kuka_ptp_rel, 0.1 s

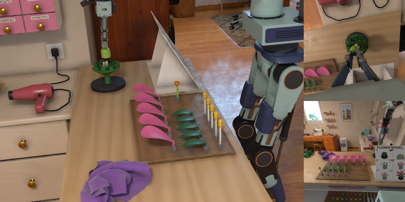R joints -5 63 -29 51 30 68 -24, 717 -75 992, 8 1 -100, 9 -100 0, 14. Torso joints 439. Base. Camera 650 1708 1527, -6 -90 -42, -99 10 -7

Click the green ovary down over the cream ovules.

PTP_REL {A1 0.57, A2 1.06, A3 0.19, A4 -1.24, A5 0.09, A6 0.08, A7 0.03}
GRIP(0.0)
